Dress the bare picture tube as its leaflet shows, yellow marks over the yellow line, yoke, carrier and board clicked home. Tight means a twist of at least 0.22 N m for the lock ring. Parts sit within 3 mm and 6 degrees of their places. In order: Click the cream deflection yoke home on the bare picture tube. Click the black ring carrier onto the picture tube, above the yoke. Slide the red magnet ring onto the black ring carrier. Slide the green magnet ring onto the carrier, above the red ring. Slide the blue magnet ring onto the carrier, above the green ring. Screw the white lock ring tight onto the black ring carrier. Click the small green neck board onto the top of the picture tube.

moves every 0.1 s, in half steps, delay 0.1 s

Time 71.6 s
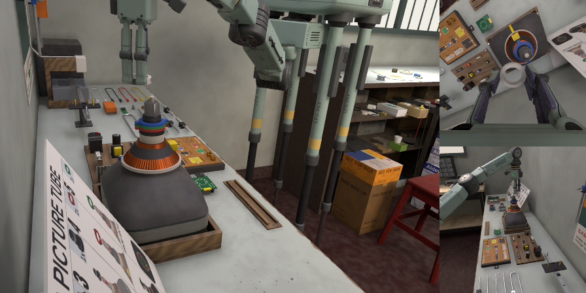C522 R464534414499600501499501400048e514511478

R520518479
R508514490497498500500
hold
hold
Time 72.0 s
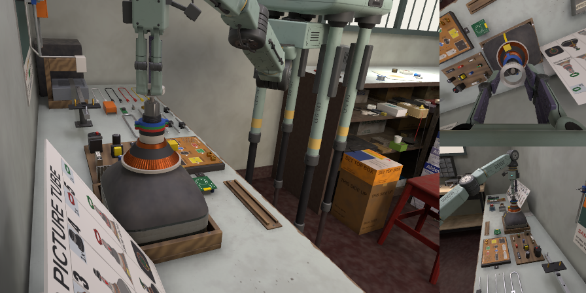C522 R468537409500600500504500400048e517512476

hold
hold
hold
R500514503502500499500
R500530503
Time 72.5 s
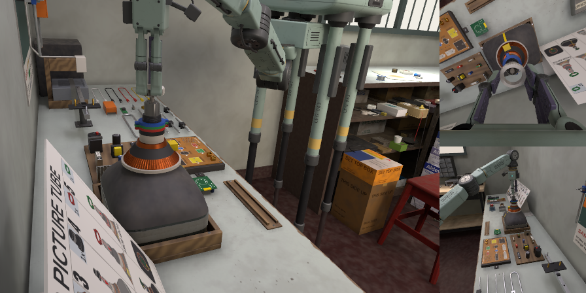C522 R468537410500600500504500400048e517512476

R501542502
R501544502
R501536502
R500528500
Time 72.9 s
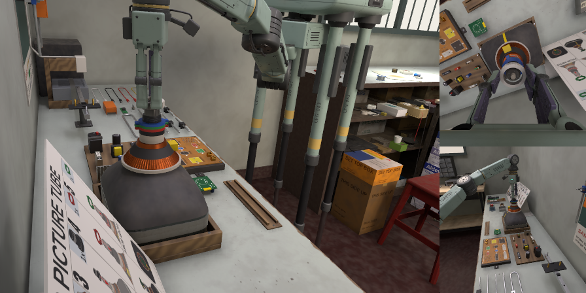C522 R468545410501600500504500400048e527515471

R500520500
R500514500
R498510501
hold
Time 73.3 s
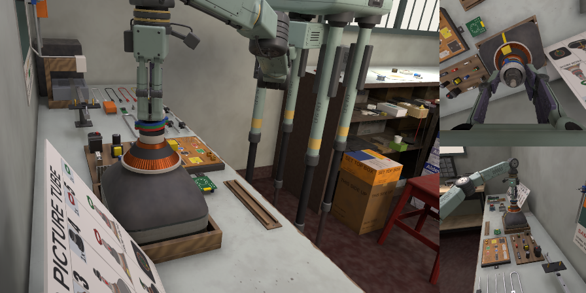C522 R468549410500600500504500400048e529516470

hold
R496504501500526500500
R496504501501556502500
R497504502501586502500
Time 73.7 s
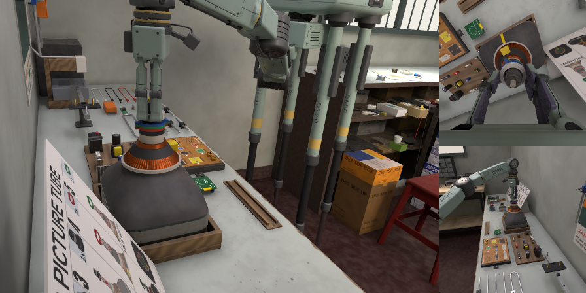C522 R468549410500600500486500401048e529516470

R497504502500604500500
R497504502500614500500
R497504502502616499500
R497504502503616500500
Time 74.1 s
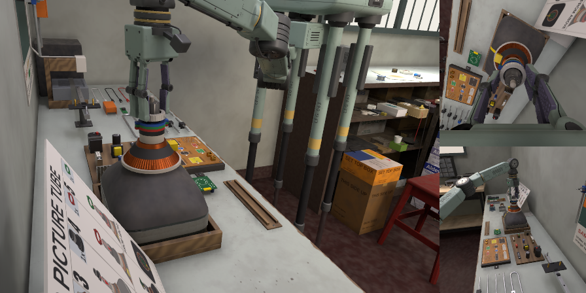C522 R468549410501600500422500438048e529517470

R495504503501616502500
R495504503501614502500
R498504504501616502500
R498504504503614500500
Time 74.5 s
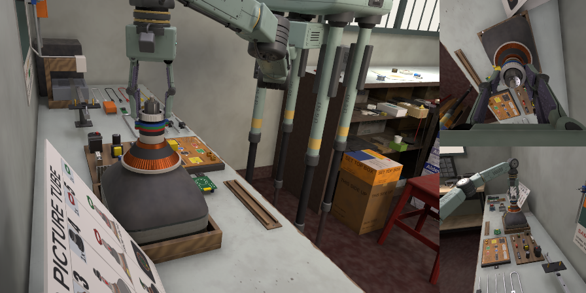C522 R468549409500600500400500503048e528517470

R498504504503614500500
R498504504503614500500
R498504504503616500500
R498504504503616500500
